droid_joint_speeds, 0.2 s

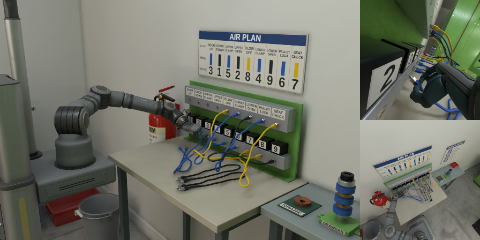R joints -50 82 -72 81 15 42 113, 613 -93 903, 44 -32 -84, -12 -95 30, 2, tips 18 29 90, 16 49 91, 5 38 52. Torso joints 553. Base. Camera -356 -1190 1426, 58 77 -28, 80 -60 0

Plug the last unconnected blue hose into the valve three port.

[0.00, 0.00, 0.00, 0.00, 0.00, 0.00, 0.00, 1.00, 0.000, 0.000, 0.000, 0.000, 0.000, 0.000, 0.000, 0.000, 0.000, 0.000, 0.000, 0.000, 0.00]
